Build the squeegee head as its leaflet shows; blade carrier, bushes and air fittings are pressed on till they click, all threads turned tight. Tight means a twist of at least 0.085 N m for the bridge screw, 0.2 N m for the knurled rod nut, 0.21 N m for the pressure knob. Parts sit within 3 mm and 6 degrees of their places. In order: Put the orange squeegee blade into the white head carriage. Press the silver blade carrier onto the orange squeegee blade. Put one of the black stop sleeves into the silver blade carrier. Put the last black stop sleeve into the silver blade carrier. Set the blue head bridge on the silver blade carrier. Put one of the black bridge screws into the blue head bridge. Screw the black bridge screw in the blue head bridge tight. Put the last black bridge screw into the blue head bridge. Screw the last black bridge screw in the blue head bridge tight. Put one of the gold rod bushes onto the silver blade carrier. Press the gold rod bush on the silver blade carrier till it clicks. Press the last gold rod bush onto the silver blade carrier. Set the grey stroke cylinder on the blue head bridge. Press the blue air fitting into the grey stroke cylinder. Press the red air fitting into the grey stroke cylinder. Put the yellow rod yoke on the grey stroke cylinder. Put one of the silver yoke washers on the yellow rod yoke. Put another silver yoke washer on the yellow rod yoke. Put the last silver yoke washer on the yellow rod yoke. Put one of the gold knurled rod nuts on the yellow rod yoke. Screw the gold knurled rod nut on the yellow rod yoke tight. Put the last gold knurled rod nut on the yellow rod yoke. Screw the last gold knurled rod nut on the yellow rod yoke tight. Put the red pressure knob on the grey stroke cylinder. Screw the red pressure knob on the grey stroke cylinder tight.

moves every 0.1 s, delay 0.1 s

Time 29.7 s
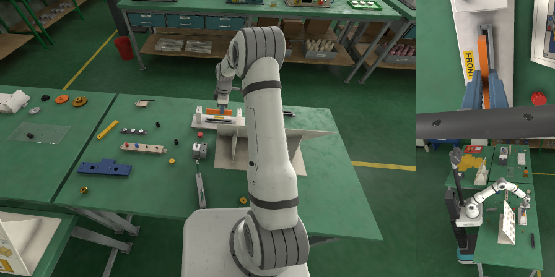C553 R517668420500600500490500401008e528551348 E498553

R500521498
R500518498
R500511499
R500506499
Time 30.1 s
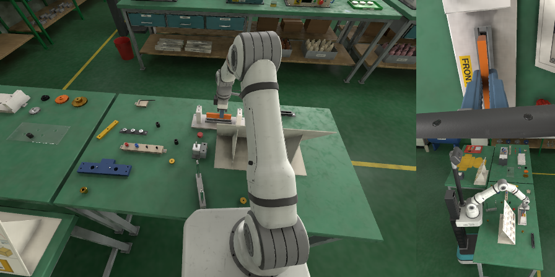C553 R517676419499600500489500401008e528555350 E498553

hold
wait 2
R500500500
hold
R500501500
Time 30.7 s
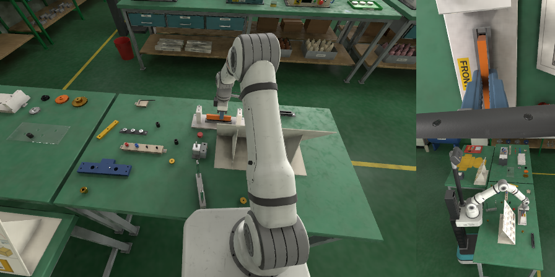C553 R517678419499600500489500401008e528556351 E498553

R500503500
R500507500500499499500
R500510500
R499510499
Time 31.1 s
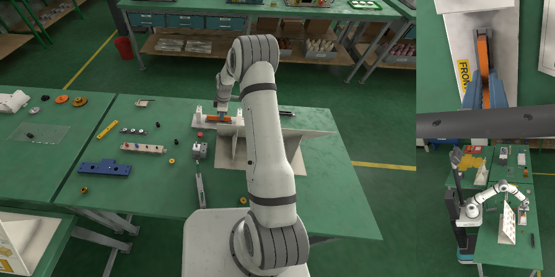C553 R517680419500600500490500401008e528557352 E498553

R500508500
R500504500
hold
R500502500500500500500
